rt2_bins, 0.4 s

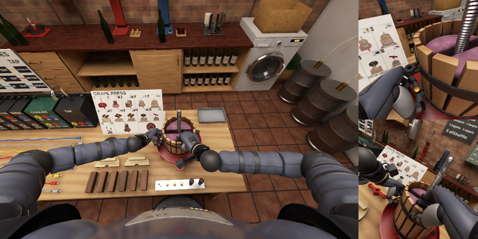R 404 -1 222, 20 34 -92, 92 27 30, 5, tips 15 36 125, 21 58 126, 4 54 126, -12 52 122, -27 60 109. L 484 100 101, -1 -46 -89, -100 4 -1, 5, tips 18 -32 107, 18 -59 108, 7 -45 65, -10 -42 58, -21 -41 52. Base. Head 0 55. Camera 122 0 831, 57 0 -82, 0 -100 0

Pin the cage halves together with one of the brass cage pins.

0 128 128 128 128 128 128 255 128 128 128 128 128 128 128 128 128 128 128 128 128 128 128 128 128 126 128 128 128 219 128 133 128 127 122 128 128 128 130 128 129 130 128 128 128 128 128 128 128 128
